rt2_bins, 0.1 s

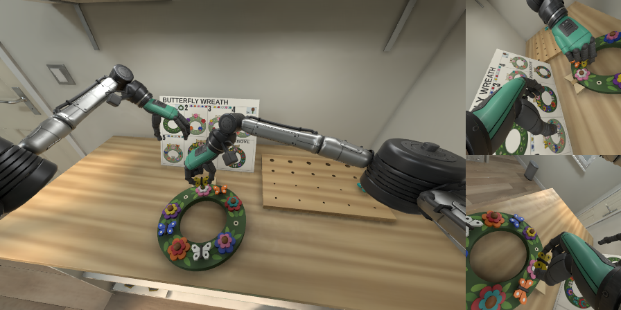R 474 123 105, 4 0 -100, -17 99 -1, 18, tips 15 24 124, 16 70 125, 7 45 63, -10 43 56, -22 42 51. L 620 251 178, 0 0 -100, -14 99 0, 78, tips 15 0 124, 21 -93 125, 4 -93 125, -12 -93 122, -27 -91 108. Base. Head 3 32. Camera 147 5 482, 78 4 -63, 5 -100 -1

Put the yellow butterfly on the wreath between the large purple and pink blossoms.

0 127 144 123 128 128 128 248 128 128 128 128 128 128 128 128 128 128 128 128 128 128 128 128 128 128 128 128 128 48 128 128 128 128 128 128 128 128 128 128 128 128 128 128 128 128 128 128 128 128
